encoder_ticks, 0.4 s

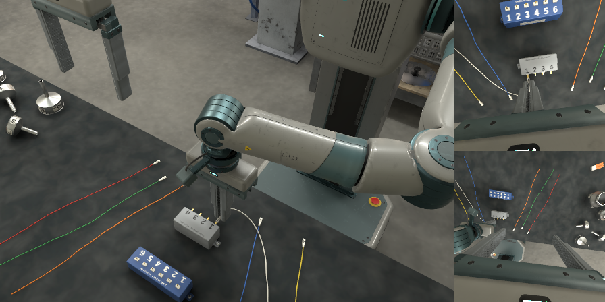R joints 107 33 -77 74 -82 115 -136, 672 -264 1147, 0 0 -100, 0 -100 0, 128. L joints 82 9 -82 85 81 -96 75, 618 -40 857, 0 0 -100, 0 -100 0, 5. Torso joints 628. Camera 1011 233 1566, -56 -38 -74, -55 83 0
3267,2429,1173,2888,1118,3360,499,128,2984,2152,1111,3016,2975,958,2899,5,628

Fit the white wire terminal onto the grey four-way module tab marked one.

3266,2428,1173,2885,1117,3359,497,128,2986,2147,1111,2991,2973,962,2879,0,628
